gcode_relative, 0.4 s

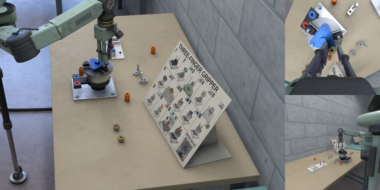R 671 -51 160, 0 0 -100, 55 83 0, 28. Base. Camera 923 -1683 1139, -5 81 -58, 100 8 3

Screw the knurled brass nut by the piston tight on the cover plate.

G91 G1 X-0.9 Y0.6 Z-0.5 A0.1 B0.0 C49.0 S28.2
